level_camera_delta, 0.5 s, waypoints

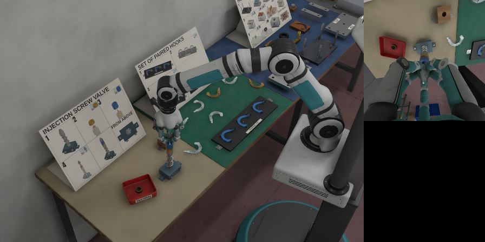R -46 1286 1160, 1 100 0, 96 -1 -27, 23, tips 0 -20 146, 18 -6 145, 11 16 145, -12 16 145, -20 -7 146. Base. Camera 1512, 0 72 70, 100 0 0

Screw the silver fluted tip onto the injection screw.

R501519500500513501485t500516491i482506489m487484489r512484487l523505486 B500500500
